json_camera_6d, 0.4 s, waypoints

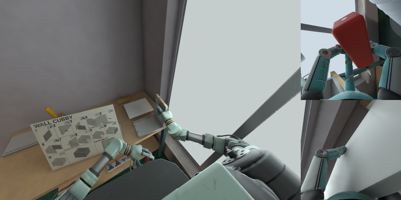R 65 46 762, -37 -62 69, -93 28 -24, 9, tips 0 -19 145, -1 6 144, -10 7 143. L 8 365 629, 85 45 26, -43 89 -15, 29, tips 0 47 145, 14 -4 141, 5 -4 142. Base. Head -26 41. Camera 1506, 0 -75 -66
{"right": {"position": [0.065, 0.046, 0.762], "rotation": [0.045, 0.727, 0.685, -0.928, 0.285, -0.241], "gripper": 0.009, "thumb": [0.000, -0.019, 0.145], "index": [-0.001, 0.006, 0.144], "middle": [-0.010, 0.007, 0.143]}, "left": {"position": [0.008, 0.365, 0.629], "rotation": [0.303, -0.018, -0.953, -0.426, 0.892, -0.152], "gripper": 0.029, "thumb": [0.000, 0.047, 0.145], "index": [0.014, -0.004, 0.141], "middle": [0.005, -0.004, 0.142]}, "base": [0.000, 0.000, 0.000], "head": [-0.452, 0.714]}

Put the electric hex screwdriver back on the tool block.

{"right": {"position": [0.066, 0.046, 0.766], "rotation": [0.044, 0.739, 0.673, -0.929, 0.277, -0.244], "gripper": 0.034, "thumb": [0.000, 0.004, 0.133], "index": [-0.024, -0.012, 0.121], "middle": [0.015, -0.008, 0.124]}, "left": {"position": [0.008, 0.365, 0.628], "rotation": [0.302, -0.015, -0.953, -0.434, 0.888, -0.152], "gripper": 0.036, "thumb": [0.000, -0.006, 0.121], "index": [-0.026, 0.015, 0.102], "middle": [0.037, 0.021, 0.091]}, "base": [0.000, 0.000, 0.001], "head": [-0.450, 0.714]}
